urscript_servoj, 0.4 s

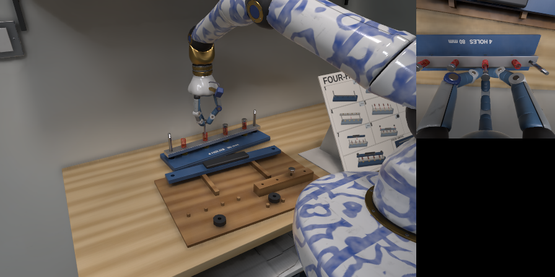R joints -17 61 -22 56 21 66 -67, 673 75 115, 0 0 -100, 44 90 1, 13, tips 0 -14 147, 12 7 147, -13 7 146. Torso joints 569. Base. Camera -121 462 488, 80 -40 -44, -46 -89 -4
servoj([-0.2933, 1.0623, -0.3841, 0.9759, 0.3692, 1.1573, -1.1659])
rq_move(232)
set_thumb([0.000, -0.014, 0.147])
set_index([0.012, 0.007, 0.147])
set_middle([-0.013, 0.007, 0.146])
set_torso([0.569])
set_base([0.000, 0.000, 0.0000])

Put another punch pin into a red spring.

servoj([-0.2904, 1.0870, -0.3758, 0.9811, 0.3716, 1.1260, -1.1670])
rq_move(255)
set_thumb([0.000, -0.005, 0.142])
set_index([0.001, 0.000, 0.141])
set_middle([-0.003, 0.001, 0.141])
set_base([0.000, 0.000, 0.0001])
